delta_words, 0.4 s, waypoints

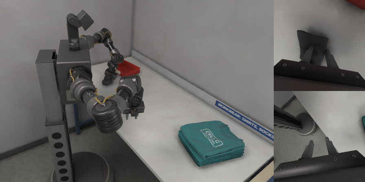R 13 775 955, -6 94 34, 98 0 18, 39. L -190 1021 1770, -16 93 34, 89 28 -36, 41. Base. Camera 1046, 3 53 84, 100 -6 0

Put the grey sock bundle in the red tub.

R right 0 L left 5 down 2 away 2 tipaway 2 tipleft 5 close 14 B500500500
